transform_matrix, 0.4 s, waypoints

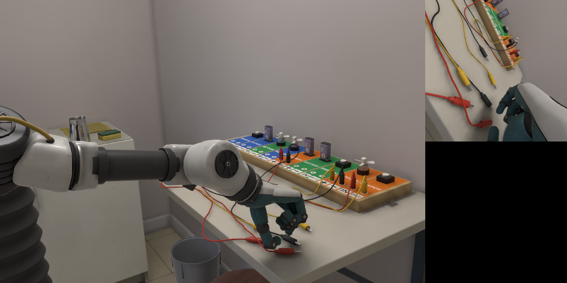R 426 -631 887, 13 -34 -93, 99 9 11, 12, tips 17 28 106, 17 66 108, 6 43 74, -10 41 65, -21 38 58. Base. Camera -66 -1019 1261, 62 73 -28, 75 -66 -5
matrix: -0.051 0.990 0.132 0.426 0.937 0.093 -0.337 -0.631 -0.346 0.107 -0.932 0.887; gripper: 0.012; thumb: 0.017 0.028 0.106; index: 0.017 0.066 0.108; middle: 0.006 0.043 0.074; ring: -0.010 0.041 0.065; little: -0.021 0.038 0.058
base: 0.000 0.000 0.000

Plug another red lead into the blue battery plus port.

matrix: 0.545 0.837 -0.045 0.422 0.836 -0.547 -0.040 -0.628 -0.058 -0.016 -0.998 0.893; ring: -0.010 0.040 0.066; little: -0.021 0.039 0.059
